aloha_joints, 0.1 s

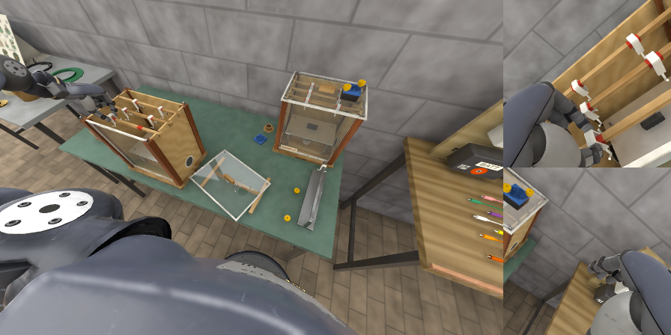R joints -7 125 28 102 111 -65 29, 496 -355 1274, 0 0 -100, 100 0 0, 96, tips 15 -12 123, 21 106 124, 4 106 125, -13 107 122, -28 104 102. L joints 56 110 -69 89 118 -44 -29, 384 653 1033, 2 3 -100, -100 1 -2, 5, tips 16 -33 124, 16 -60 125, 6 -45 63, -10 -43 56, -22 -41 51. Torso joints 719. Base. Head 21 56. Camera 116 25 1418, 52 20 -83, 36 -93 0
[0.980, 1.924, -1.200, 1.560, 2.055, -0.760, -0.510, 0.05, 0.016, -0.033, 0.124, 0.016, -0.060, 0.125, 0.006, -0.045, 0.063, -0.010, -0.043, 0.056, -0.022, -0.041, 0.051, -0.121, 2.179, 0.485, 1.786, 1.943, -1.139, 0.500, 1.00, 0.015, -0.012, 0.123, 0.021, 0.106, 0.124, 0.004, 0.106, 0.125, -0.013, 0.107, 0.122, -0.028, 0.104, 0.102, 0.719, 0.000, 0.000, 0.000, 0.365, 0.985]

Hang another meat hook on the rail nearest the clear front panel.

[0.981, 1.920, -1.215, 1.556, 2.059, -0.748, -0.518, 0.00, 0.017, -0.045, 0.121, 0.018, -0.049, 0.121, 0.006, -0.045, 0.062, -0.011, -0.042, 0.056, -0.021, -0.041, 0.051, -0.121, 2.179, 0.485, 1.786, 1.943, -1.139, 0.500, 1.00, 0.015, -0.012, 0.123, 0.021, 0.106, 0.124, 0.004, 0.106, 0.125, -0.013, 0.107, 0.122, -0.028, 0.104, 0.102, 0.719, 0.000, 0.000, 0.000, 0.363, 0.984]
